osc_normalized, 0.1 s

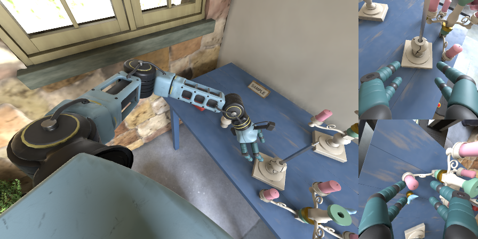R 410 -426 935, -5 36 -93, -15 92 37, 47, tips 19 -32 131, 19 31 131, -19 31 131, -19 -31 131. L 472 -53 918, 9 -66 -75, -97 -22 8, 70, tips 19 43 131, 19 -43 131, -19 -43 131, -19 43 131. Base. Camera 111 43 1422, 46 36 -81, 61 -79 0

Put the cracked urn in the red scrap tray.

[0.000, 0.000, 0.000, 0.000, 0.000, 0.000, 0.16, 0.000, 0.000, 0.000, 0.000, 0.000, 0.000, 0.000, 0.000, 0.000, 0.000, 0.000, 0.000, 0.008, -0.036, 0.000, -0.101, -0.031, -0.043, -0.26, 0.000, 0.000, 0.000, 0.000, 0.000, 0.000, 0.000, 0.000, 0.000, 0.000, 0.000, 0.000, 0.000, 0.000, 0.000]
